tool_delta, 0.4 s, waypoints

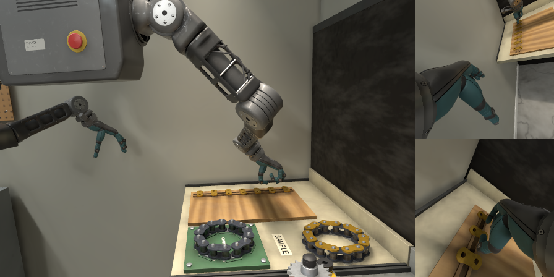R 242 412 1108, 2 100 0, 100 -2 2, 18, tips 17 24 107, 17 70 108, 6 43 74, -10 41 66. L -410 247 1131, 1 100 -1, -80 0 -61, 96, tips 15 12 123, 21 -106 124, 4 -106 125, -13 -107 122. Base. Camera 456, -1 18 98, 100 5 0

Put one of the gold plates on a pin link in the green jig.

R500500522500499503499t500501500i499500500m500500500r500500500 L500500500t500500500i500500500m500500500r500500500 B500500500
